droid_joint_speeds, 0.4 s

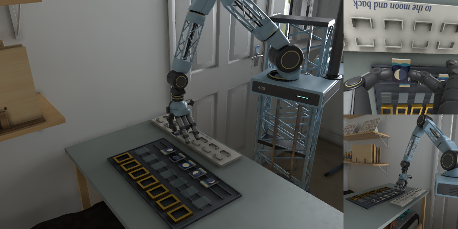R joints 48 40 12 120 -14 20 -100, 513 -327 81, 5 3 -100, 26 96 4, 36, tips 0 -31 158, 30 115 164, 0 28 160, -30 116 164. Torso joints 578. Base. Camera 1634 594 882, -68 -59 -43, -64 77 -3

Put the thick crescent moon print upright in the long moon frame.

[0.06, -0.10, 0.06, 0.49, -0.02, -0.43, 0.01, 0.79, 0.000, 0.000, 0.000, 0.000, 0.000, 0.000, 0.000, 0.000, 0.000, 0.000, 0.000, 0.000, 0.000, 0.000, 0.000, 0.000]
